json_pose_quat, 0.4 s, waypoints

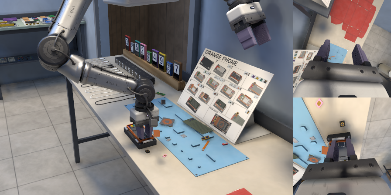R 302 -250 57, 0 0 -100, -21 -98 0, 24. L 624 -116 442, 56 0 -83, -1 -100 -1, 63. Base. Camera 1060 -900 645, -69 60 -41, 66 75 0
{"right": {"position": [0.302, -0.250, 0.057], "rotation": [0.000, -0.994, 0.106, 0.002], "gripper": 0.024}, "left": {"position": [0.624, -0.116, 0.442], "rotation": [0.002, -0.956, 0.007, -0.295], "gripper": 0.063}, "base": [0.000, 0.000, 0.000]}

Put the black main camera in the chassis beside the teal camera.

{"right": {"position": [0.353, -0.269, 0.035], "rotation": [0.002, -0.995, 0.095, 0.001]}}
